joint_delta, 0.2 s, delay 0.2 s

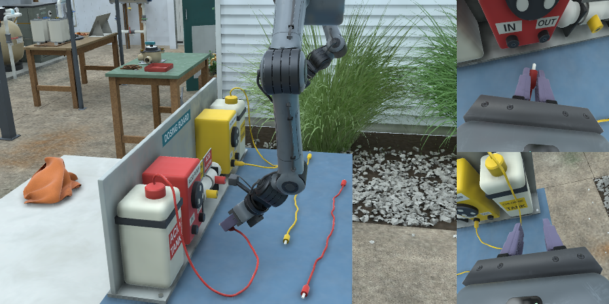R joints -18 83 -94 115 71 -14 -119, 128 -445 277, 71 -3 -70, -4 -100 0, 40. L joints 1 58 -94 79 44 2 -122, 203 356 95, 64 -32 -70, -44 -90 0, 15. Torso joints 785. Base. Camera -60 1636 810, 19 -92 -35, -98 -19 -2

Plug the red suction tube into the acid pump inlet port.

L466467554507538381566485 B500500500
